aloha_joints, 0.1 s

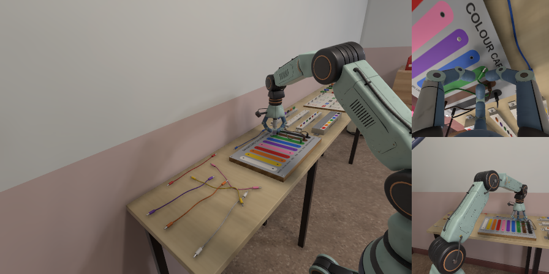R joints 33 32 71 7 67 25, 498 -309 41, -1 0 -100, 49 -87 -1, 21, tips 0 -18 133, 16 9 133, -16 9 132. Torso joints 87. Base. Camera 53 584 495, 66 -62 -42, -72 -69 -9
[0.570, 0.552, 1.246, 0.128, 1.165, 0.445, 0.15, 0.000, -0.018, 0.133, 0.016, 0.009, 0.133, -0.016, 0.009, 0.132, 0.087, 0.000, 0.000, 0.000]

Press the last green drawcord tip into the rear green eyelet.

[0.570, 0.552, 1.246, 0.128, 1.165, 0.444, 0.15, 0.000, -0.019, 0.132, 0.016, 0.009, 0.133, -0.017, 0.010, 0.133, 0.087, 0.000, 0.000, 0.000]
